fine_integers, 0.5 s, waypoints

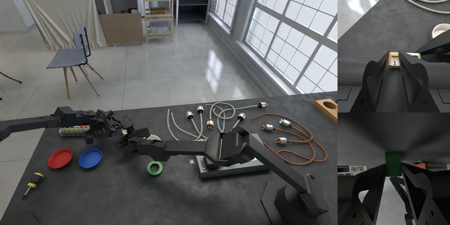R 446 115 830, 76 39 -53, -46 89 -1, 24. L 487 139 850, 33 -64 -70, -88 -47 0, 17. Camera -79 -11 1471, 71 -9 -70, -13 -99 0
44571,11543,82979,-5106,20799,2717,2408,48694,13904,85026,22023,-13266,9317,1698

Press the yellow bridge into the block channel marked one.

44570,11544,82979,-5178,20775,2746,1434,48668,13706,85026,22023,-13266,9317,81
